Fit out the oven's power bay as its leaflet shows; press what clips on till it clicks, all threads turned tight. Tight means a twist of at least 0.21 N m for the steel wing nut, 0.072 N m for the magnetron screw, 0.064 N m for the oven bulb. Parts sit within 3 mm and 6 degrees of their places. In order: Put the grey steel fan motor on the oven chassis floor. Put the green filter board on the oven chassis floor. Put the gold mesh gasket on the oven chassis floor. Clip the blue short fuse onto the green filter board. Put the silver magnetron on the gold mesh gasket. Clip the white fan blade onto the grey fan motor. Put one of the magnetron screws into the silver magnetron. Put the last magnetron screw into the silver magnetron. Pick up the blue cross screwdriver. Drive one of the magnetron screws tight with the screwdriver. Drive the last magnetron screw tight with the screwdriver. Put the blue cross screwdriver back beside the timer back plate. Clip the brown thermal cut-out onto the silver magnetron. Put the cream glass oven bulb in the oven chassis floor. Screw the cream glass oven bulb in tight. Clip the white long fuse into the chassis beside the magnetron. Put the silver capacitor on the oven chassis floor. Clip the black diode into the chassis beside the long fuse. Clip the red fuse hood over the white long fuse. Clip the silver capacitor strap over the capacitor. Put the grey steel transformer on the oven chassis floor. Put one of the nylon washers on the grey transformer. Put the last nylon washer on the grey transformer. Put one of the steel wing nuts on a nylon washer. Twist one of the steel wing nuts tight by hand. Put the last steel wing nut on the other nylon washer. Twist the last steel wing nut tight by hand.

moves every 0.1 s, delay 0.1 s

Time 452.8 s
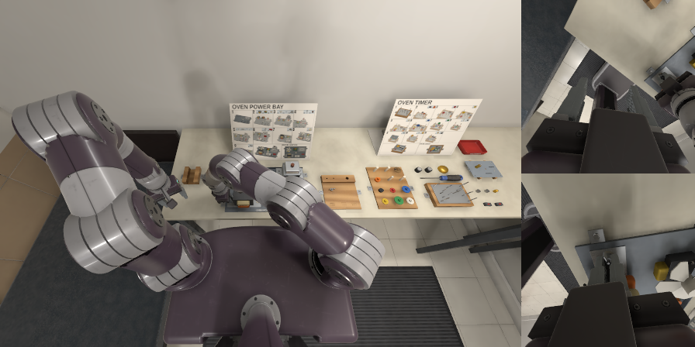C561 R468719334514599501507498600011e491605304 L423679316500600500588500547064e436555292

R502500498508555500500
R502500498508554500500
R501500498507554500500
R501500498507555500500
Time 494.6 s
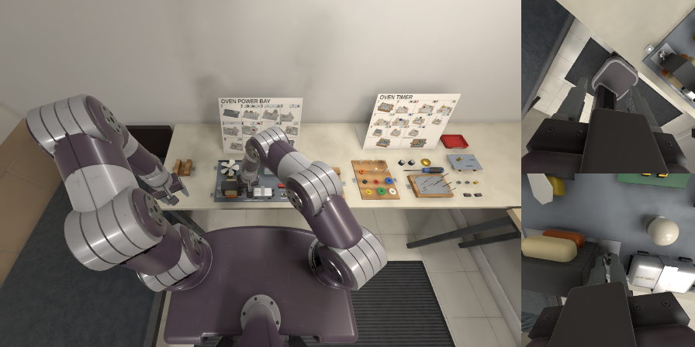C561 R487721350486599500597514519011e511602325 L423680322500600500588500547064e435558300

R501500499493554500500
R501500499493554500500
R500501499492554501500
R500501499492554501500
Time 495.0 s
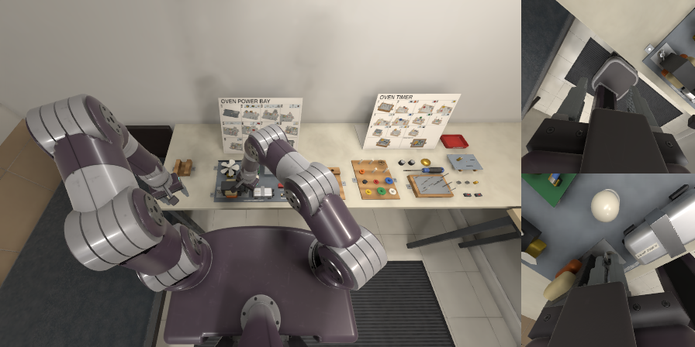C561 R487720350487599500579511440011e509601326 L423680322500600500588500547064e435558300

R501501500493553500500
R501501500494546500500
R500500500495537501500
R500500500497521501500
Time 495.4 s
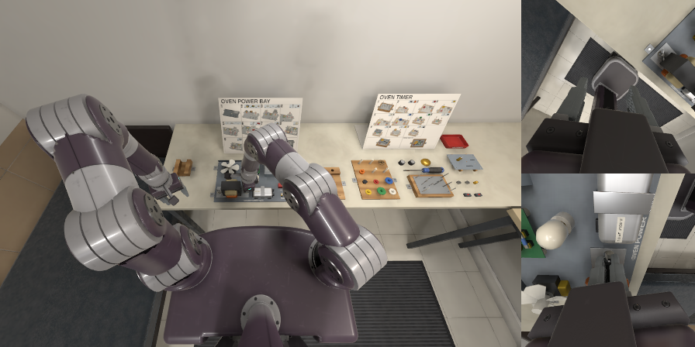C561 R487721350487599500515502401011e509601327 L423680322500600500588500547064e435558300

R501500500499507500500
hold
hold
R501496499501497500500
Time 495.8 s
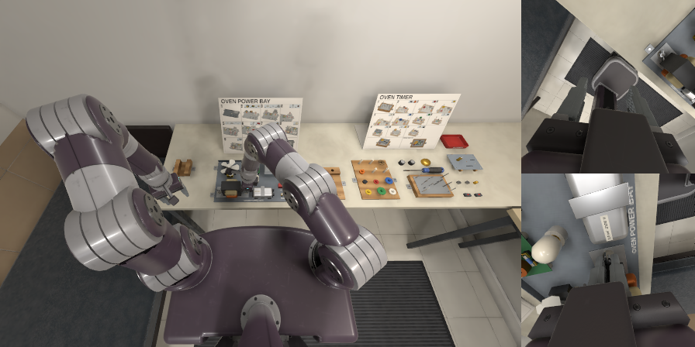C561 R487721350486599500496499400011e509601328 L423680322500600500588500547064e435558300

R501492499502493500500
R501493499503484500500
R501498499504474500500
R501500499505461500500
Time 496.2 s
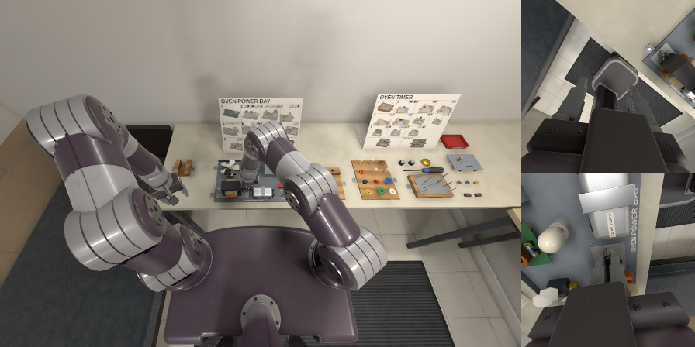C561 R487718350486599500509502400011e509599327 L423680322500600500588500547064e435558300

R501501499507451500500
R501501499508447500500
R500501499508446500500
R501501498507446500500
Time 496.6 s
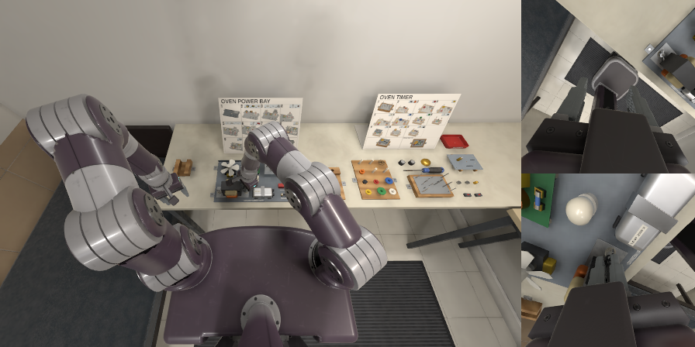C561 R486718350486599501569510429011e510599326 L423680322500600500588500547064e435558300

R501500498507445500500
R501501499508446500500
R501501500508446500500
R501501499508446500500
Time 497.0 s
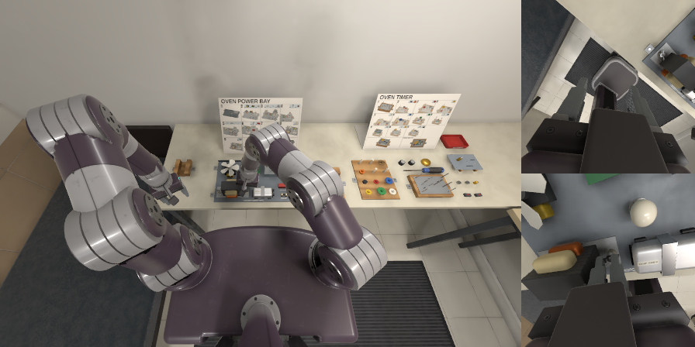C561 R486718350486599500599514503011e511600325 L423680322500600500588500547064e435558300

R501500499508446500500
R501501498508446500500
R501501499508446500500
R501501499508446500500
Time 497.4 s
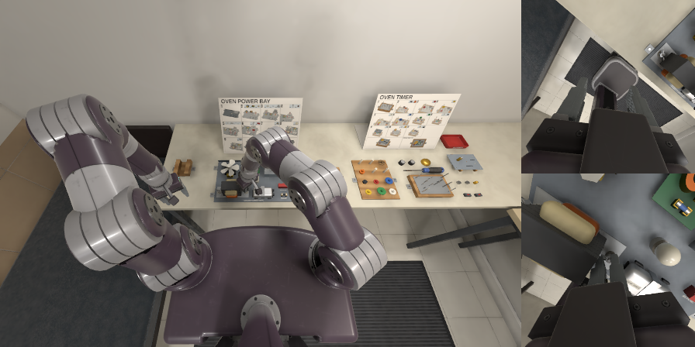C561 R486718350486599500564509576011e512601323 L423680322500600500588500547064e435558300

R501500499508447500500
R501501499507453500500
R501501499506463500500
R501503499503479500500
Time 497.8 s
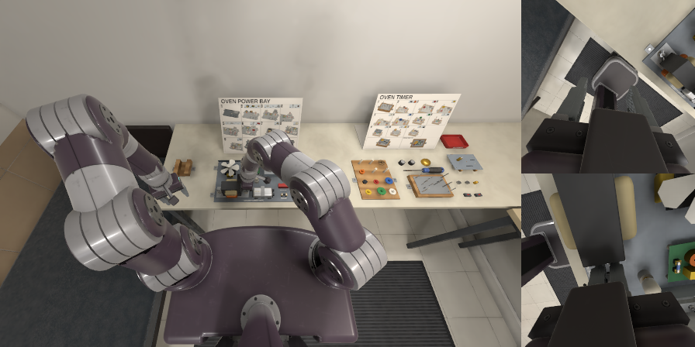C561 R486718350486599500493499600011e513602322 L423680322500600500588500547064e435558300

R501505499
R501506499
R501506499500503500500
R501504499498515500500
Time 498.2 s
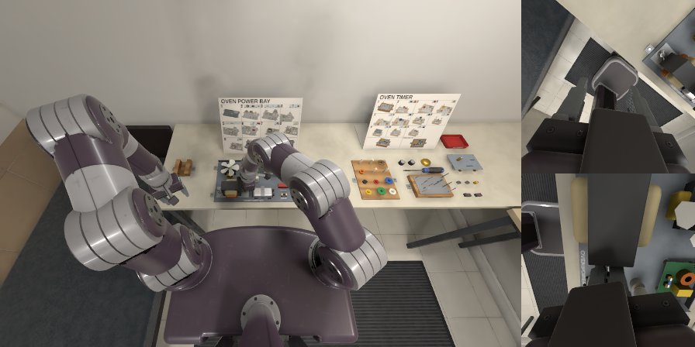C561 R486720350486599500475497597011e513604322 L423680322500600500588500547064e435558300

R501502499496530500500
R501501499494542500500
R501500499493550500500
R501500500493554500500
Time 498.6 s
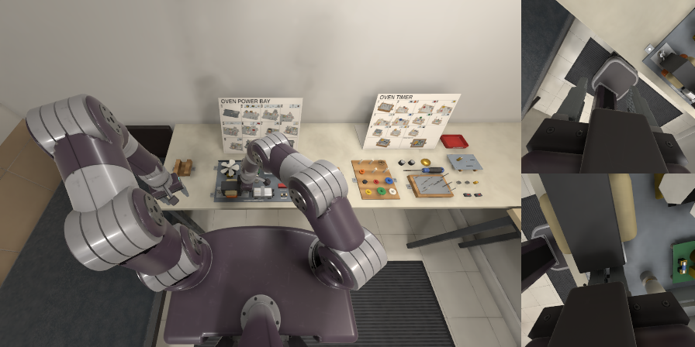C561 R486721350486599500514502599011e512604323 L423680322500600500588500547064e435558300

R501501500493555500500
R501501500492555501500
R501501500492554501500
R501501499492554500500
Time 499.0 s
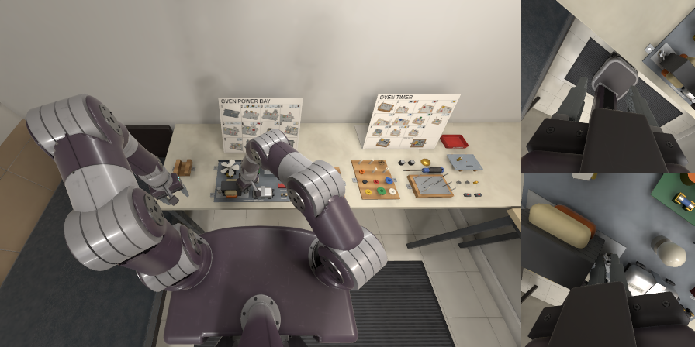C561 R487721350486599500582511556011e511603324 L423680322500600500588500547064e435558300

R501501499492554500500
R501501499492554500500
R501501499492555500500
R501501499493554501500
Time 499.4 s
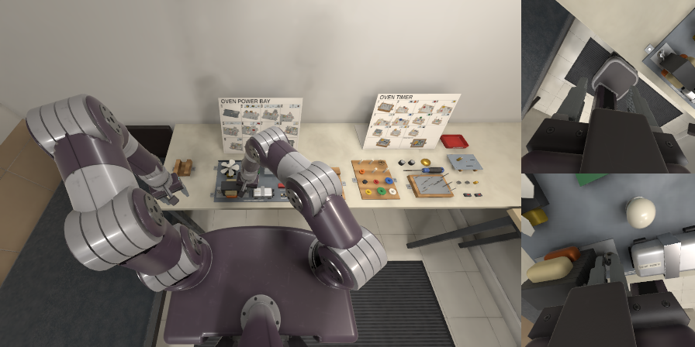C561 R487721350486599500597513477011e510602325 L423680322500600500588500547064e435558300

R500500499493554501500
R500500499492554500500
R500501500492553500500
R500501500493547500500
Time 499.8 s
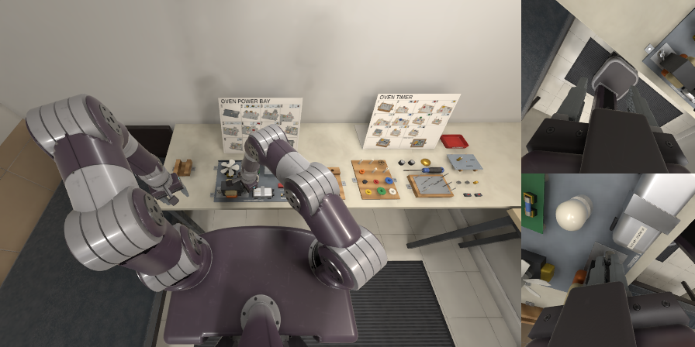C561 R486721350486599500549507413011e509602327 L423680322500600500588500547064e435558300

R501500500495537501500
R501500500498521501500
R501501500500507500500
R501501500500501500500
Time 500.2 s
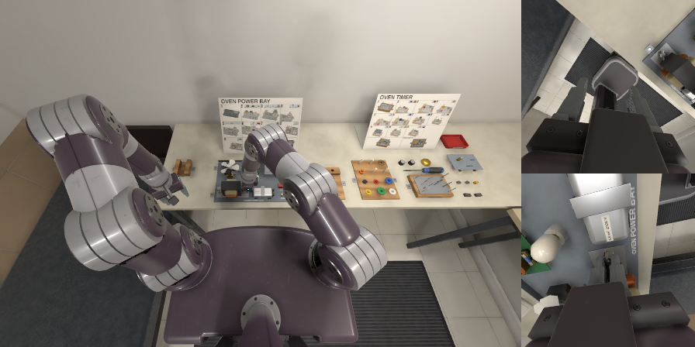C561 R487721350486599500497500400011e509601327 L423680322500600500588500547064e435558300

hold
hold
R500495499501497500500
R501491499501493500500
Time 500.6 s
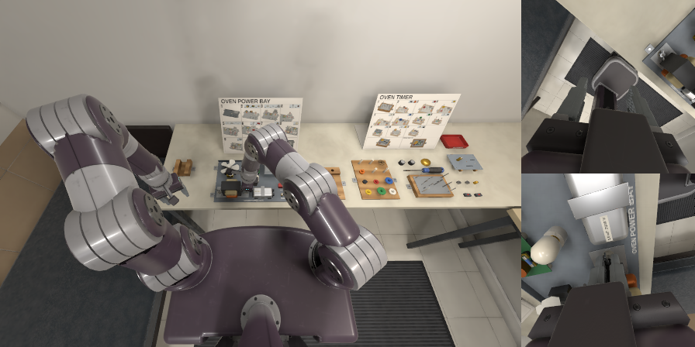C561 R487721350486599500496499400011e509602327 L423680322500600500588500547064e435558300

R501493499502484500500
R501498499504474500500
R501500498506461500500
R501501499507451500500
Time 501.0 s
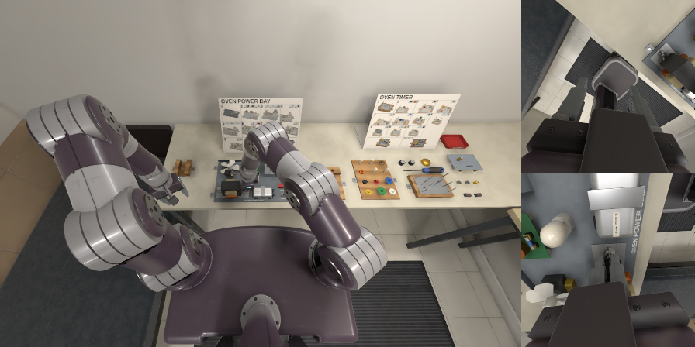C561 R486718350486599500519503402011e510599327 L423680322500600500588500547064e435558300

R501501499508447500500
R501501498508446500500
R501500499508446500500e500498500 Le501498498
R501501498508446500500
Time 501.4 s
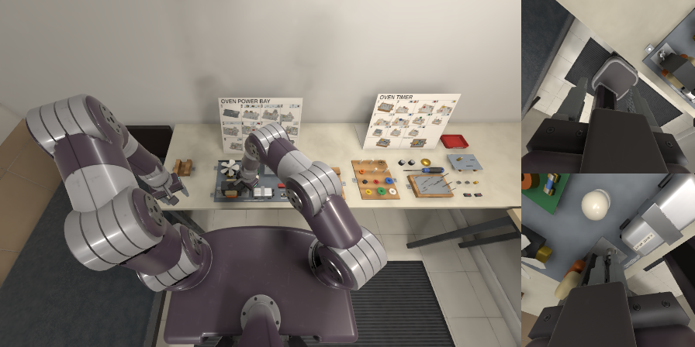C561 R486718350486599500582512444010e510599326 L423680322500600500588500547064e435558300

R501501499508446500500
R501501499508445500500
R501500499508446500500
R502501499508446500500
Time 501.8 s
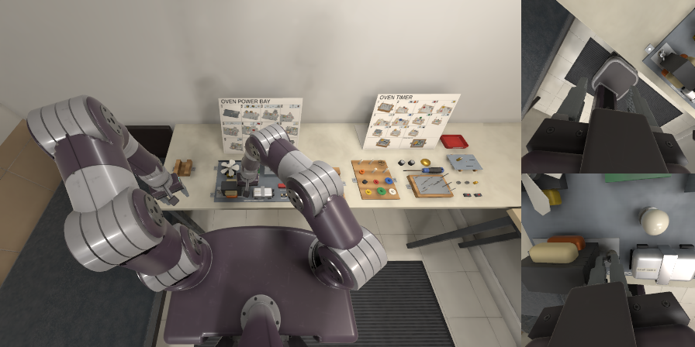C561 R486718350486599500596514524011e511600325 L423680322500600500588500547064e436559300

R501501499508446500500
R501501499508446500500
R501500499509446500500
R501501499508447500500
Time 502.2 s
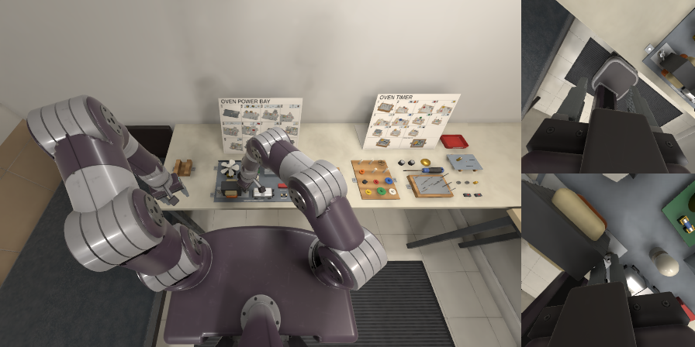C561 R486718350486599500548507588011e512601323 L423680322500600500588500547064e435559300

R500501499507454500500
R501501499506464500500
R501502499504479500500
R501505499
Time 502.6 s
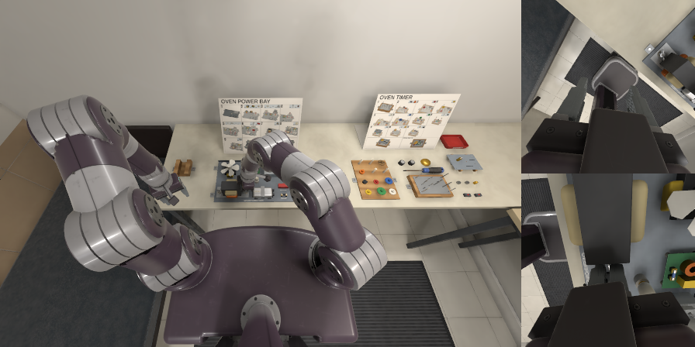C561 R486719350486599500481497598011e513602322 L423680322500600500588500547064e436559300

R501507499
R501506500500503500500
R501503499498515500500
R501501499496529500500
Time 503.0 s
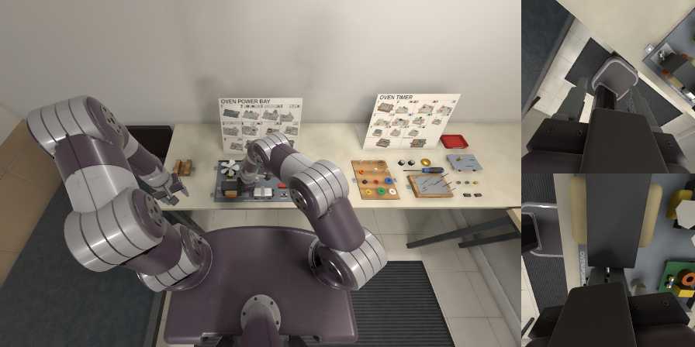C561 R486721350486599500479497598011e512604322 L423680322500600500588500547064e436559300

R501501499494542500500
R501501499492551500500
R501501499492554501500
R501501500492554501500
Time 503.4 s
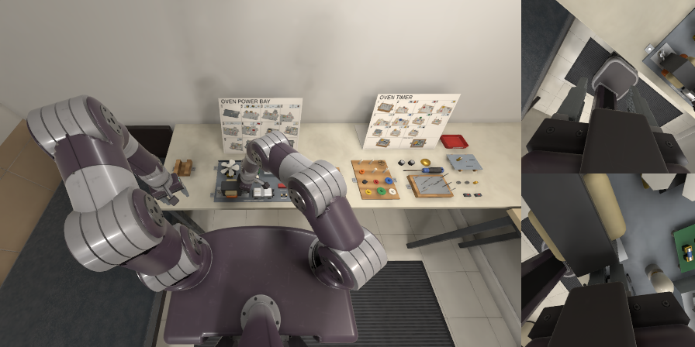C561 R486721350486599500543506590011e512604324 L423680322500600500588500547064e435559300

R501501500492554500500
R501501499492555500500
R501501499492554500500
R501501499492554500500
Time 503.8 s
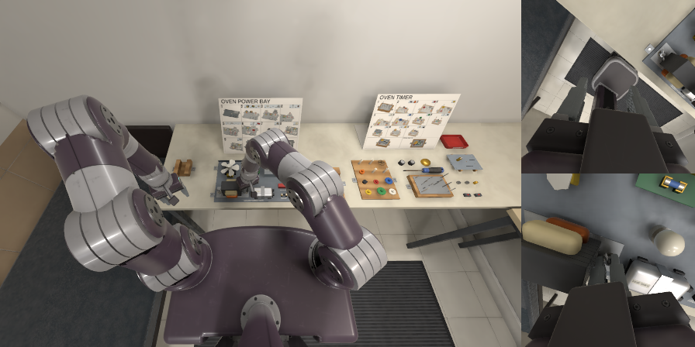C561 R487721350486599500595513528011e511603325 L423680322500600500588500547064e436559300

R501501499492554500500
R500501499492554500500
R500500499493554500500
R500500499493555500500
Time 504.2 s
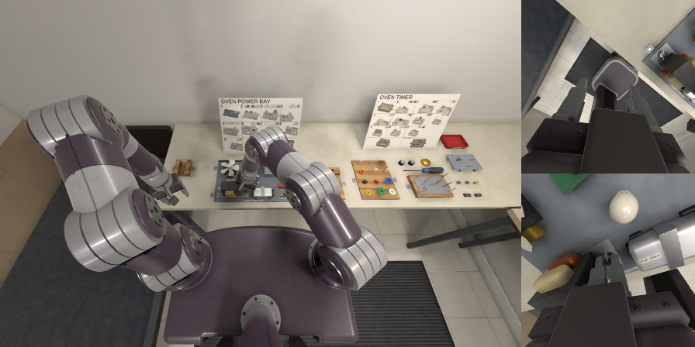C561 R486721350486599500590512458011e510602326 L423680322500600500588500547064e435559300

R500501500492555501500
R500501500492553501500
R501500500494546500500
R501500500495537500500
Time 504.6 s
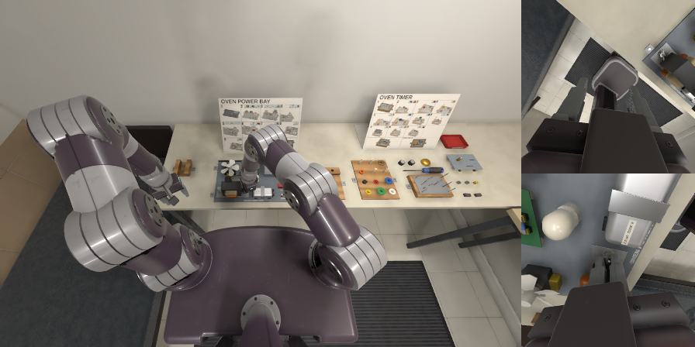C561 R486721350486599500530504405011e509602327 L423680322500600500588500547064e435559300

R500500500497521501500
R501501500500507500500
R501501500501501500500
hold
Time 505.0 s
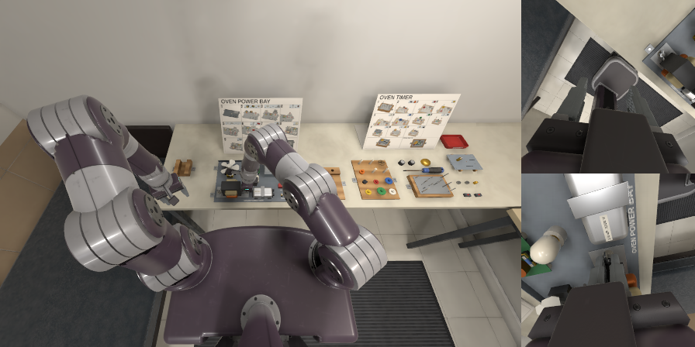C561 R486721350486599500495500400011e509602327 L423680322500600500588500547064e435559300

hold
R501495499500497500500
R501491499501493500500
R501493499502484500500
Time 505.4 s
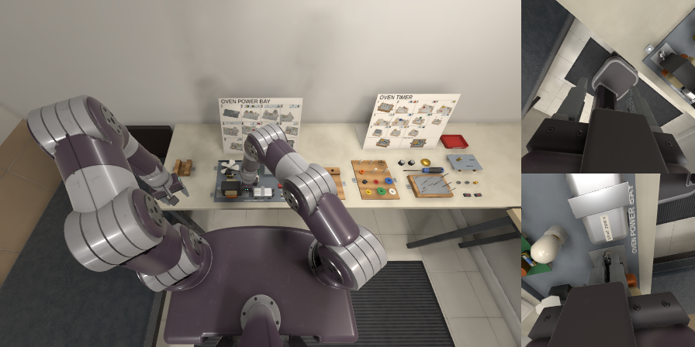C561 R486720350486599500497500400011e509601327 L423680322500600500588500547064e436559300

R501498498504474500500
R501500499506462500500
R501501499507451500500
R501501499508447500500
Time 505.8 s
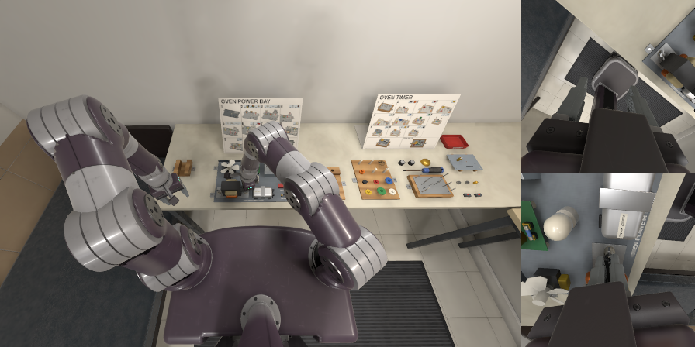C561 R486718350486599500535505406011e509599327 L423680322500600500588500547064e436559300

R501501499508446500500
R501501499508446500500e500498501 Le501499498
R501500499508445500500
R501501498508445500500
